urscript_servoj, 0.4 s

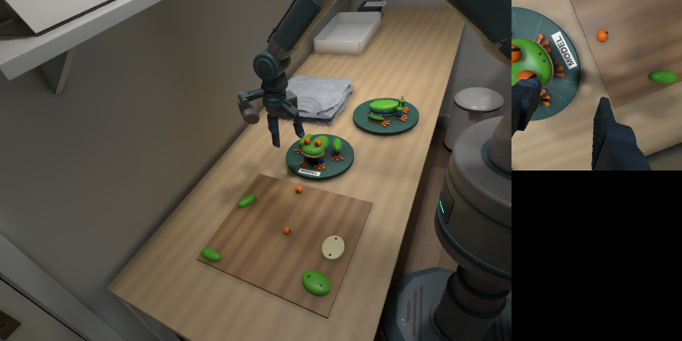R joints 6 42 96 6 39 37, 626 -52 147, 6 6 -100, 74 67 8, 64. Torso joints 268. Base. Camera 302 673 748, 38 -65 -66, -92 -35 -18
servoj([0.1124, 0.7350, 1.6771, 0.0984, 0.6748, 0.6489])
rq_move(75)
set_torso([0.268])
set_base([0.000, 0.000, 0.0000])

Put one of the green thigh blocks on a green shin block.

servoj([-0.0341, 0.8511, 1.4925, 0.1008, 0.7343, 0.6861])
set_base([0.000, 0.000, -0.0002])
